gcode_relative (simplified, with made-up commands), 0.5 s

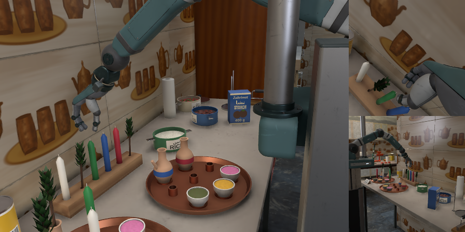R 80 711 218, 0 -1 -100, 5 100 -1, 28, tips 15 27 124, 24 70 125, 6 69 125. Base. Camera -639 168 529, 89 33 -32, 33 -94 -5

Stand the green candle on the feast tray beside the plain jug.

G91 G1 X-1.2 Y2.6 Z-11.8 A0.0 B0.0 C0.2 S32.1
M100 (thumb) -0.3 -3.1 0.1
M100 (index) 0.2 1.1 0.2
